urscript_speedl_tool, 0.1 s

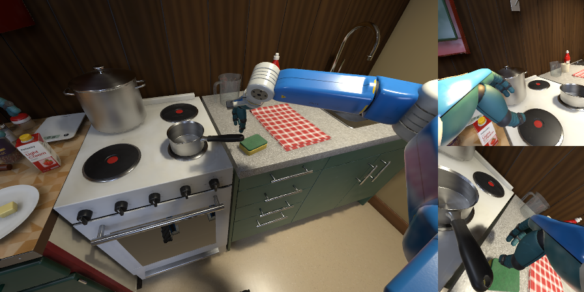R 74 358 523, 0 100 0, -21 0 98, 33, tips 15 23 124, 21 71 125, 4 71 125. L -485 214 329, 54 77 34, 14 32 -94, 51, tips 15 -14 124, 21 -80 125, 4 -80 125. Base. Head -12 41. Camera 457, 0 66 75, 100 0 0

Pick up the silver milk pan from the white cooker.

speedl(in_tool([0.043, -0.074, 0.052, 0.00, 0.00, 0.00]), a=5) # right
rq_move(168) # right
set_thumb([0.000, 0.000, 0.000]) # right
set_index([0.000, 0.000, 0.000]) # right
set_middle([0.000, 0.000, 0.000]) # right
speedl(in_tool([0.000, 0.000, 0.000, 0.00, 0.00, 0.00]), a=5) # left
rq_move(118) # left
set_thumb([0.000, 0.000, 0.000]) # left
set_index([0.000, 0.000, 0.000]) # left
set_middle([0.000, 0.000, 0.000]) # left
set_base([0.000, 0.000, 0.00])
set_head([0.00, 0.00])
